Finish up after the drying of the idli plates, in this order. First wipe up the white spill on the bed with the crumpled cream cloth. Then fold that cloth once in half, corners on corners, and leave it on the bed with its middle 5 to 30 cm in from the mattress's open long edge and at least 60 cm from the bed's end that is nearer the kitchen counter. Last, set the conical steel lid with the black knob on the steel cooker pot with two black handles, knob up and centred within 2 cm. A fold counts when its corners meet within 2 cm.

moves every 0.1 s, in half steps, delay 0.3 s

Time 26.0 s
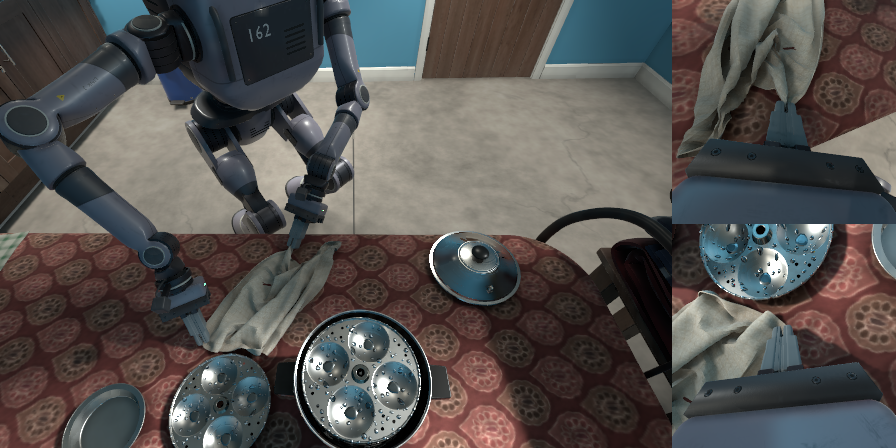C550 R421674317524581447408501461003e365581376 L466674380463566435414501550003e509630484

hold
hold
hold
hold
hold
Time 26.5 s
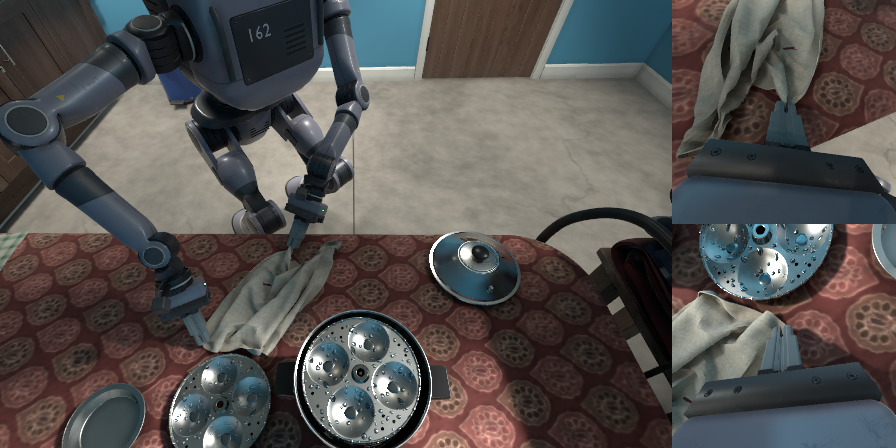C550 R421674317524581447408501461003e365581376 L466674380463566435414501550003e509630483

hold
hold
hold
hold
hold
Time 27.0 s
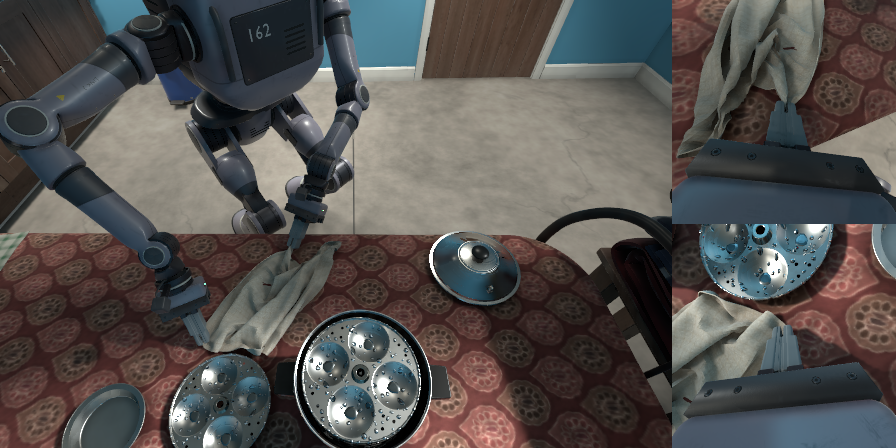C550 R421674317524581447408501461003e365581376 L466674380463566435413501550003e509630483

hold
hold
hold
hold
hold
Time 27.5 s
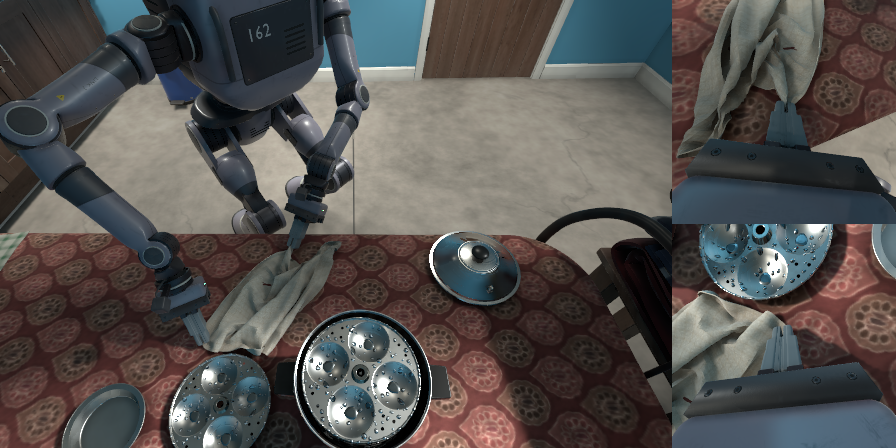C550 R421674317524581447408501461003e365581376 L466674380463566435413501550003e509630483

hold
hold
hold
hold
hold
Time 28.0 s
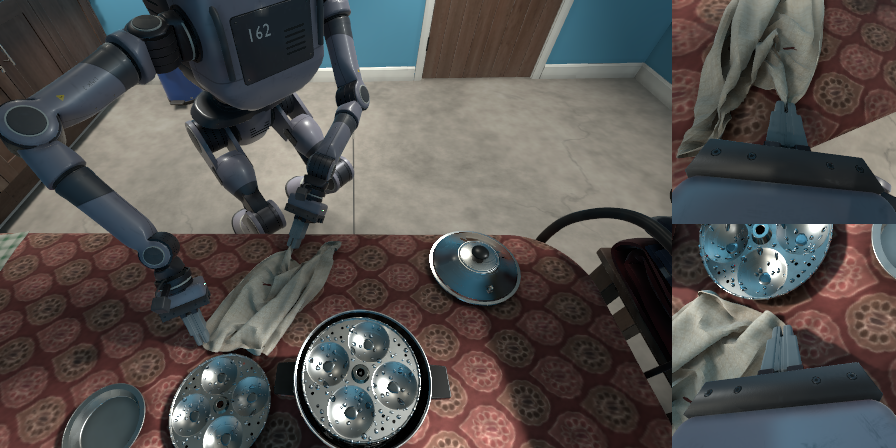C550 R421674317524581447408501461002e365581376 L466674380463566435413501550003e509630483

hold
hold
hold
hold
hold
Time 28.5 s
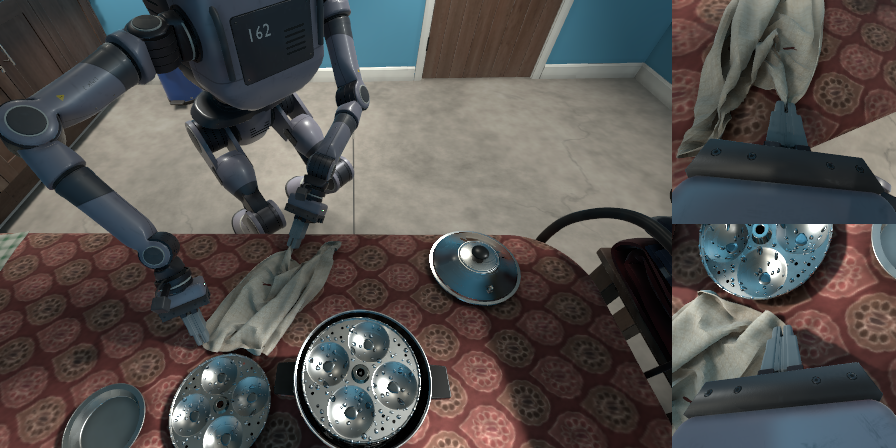C550 R421674317524582447408501461002e365581376 L466674380463566435413501550003e509630483

hold
hold
hold
hold
hold
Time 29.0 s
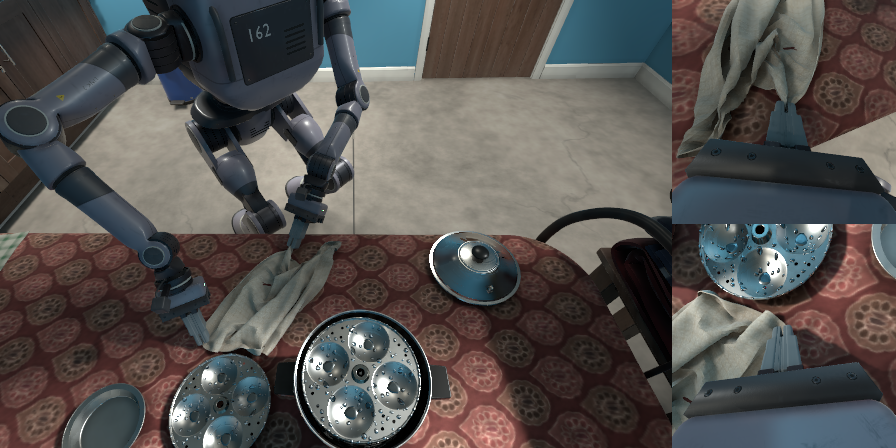C550 R421674317524582447408501461002e365581376 L466674380463566435413501550003e509630483

hold
hold
hold
hold
hold
